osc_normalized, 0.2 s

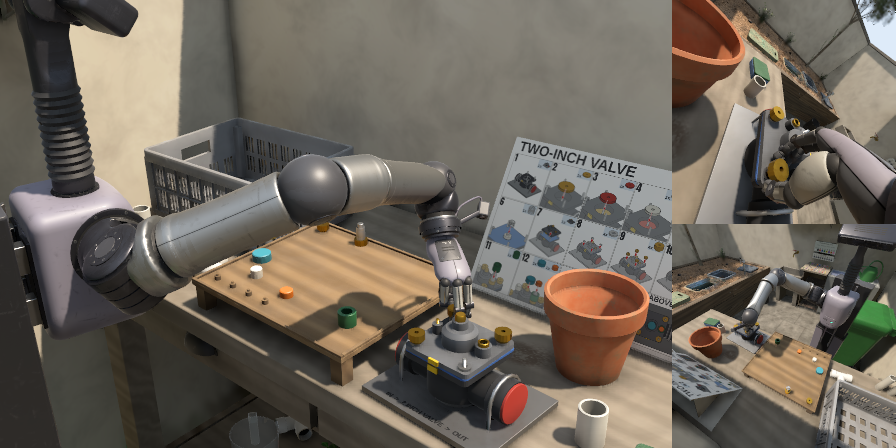R 518 -318 120, 0 0 -100, -39 -92 0, 24, tips 12 20 104, 20 57 105, 5 56 105, -8 34 52. Base. Camera -179 -1133 768, 47 78 -42, 85 -53 -4

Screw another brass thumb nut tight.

[-0.003, -0.001, 0.003, 0.001, -0.002, 0.609, 0.36, 0.000, 0.000, 0.000, 0.000, 0.000, 0.000, -0.001, 0.006, 0.000, 0.000, 0.000, 0.000, 0.000, 0.000, 0.000]
